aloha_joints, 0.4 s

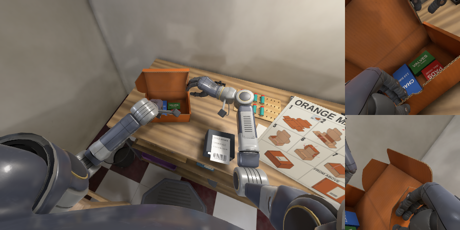R joints 12 27 -16 77 82 -65 -72, 563 -3 140, 29 64 -71, 29 65 70, 14, tips 15 32 124, 21 60 125, 4 62 125, -13 61 122, -28 64 109. L joints 55 29 -88 116 3 -88 46, 440 134 69, 1 0 -100, -100 -9 -1, 0, tips 15 -43 123, 22 -56 125, 4 -55 125, -12 -54 121, -27 -53 108. Torso joints 601. Base. Head 9 57. Camera 102 12 629, 53 9 -84, 16 -99 0
[0.965, 0.499, -1.537, 2.032, 0.051, -1.544, 0.800, 0.00, 0.015, -0.043, 0.123, 0.022, -0.056, 0.125, 0.004, -0.055, 0.125, -0.012, -0.054, 0.121, -0.027, -0.053, 0.108, 0.203, 0.465, -0.275, 1.339, 1.426, -1.129, -1.262, 0.14, 0.015, 0.032, 0.124, 0.021, 0.060, 0.125, 0.004, 0.062, 0.125, -0.013, 0.061, 0.122, -0.028, 0.064, 0.109, 0.601, 0.000, 0.000, 0.000, 0.161, 0.999]

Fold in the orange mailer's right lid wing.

[0.968, 0.499, -1.539, 2.032, 0.051, -1.542, 0.799, 0.07, 0.015, -0.037, 0.124, 0.022, -0.061, 0.126, 0.004, -0.060, 0.125, -0.013, -0.060, 0.121, -0.029, -0.059, 0.108, 0.271, 0.538, -0.237, 1.257, 1.461, -1.233, -1.296, 0.86, 0.015, 0.002, 0.124, 0.020, 0.110, 0.120, 0.004, 0.092, 0.126, -0.013, 0.088, 0.122, -0.027, 0.091, 0.109, 0.601, 0.000, 0.000, 0.000, 0.160, 0.999]
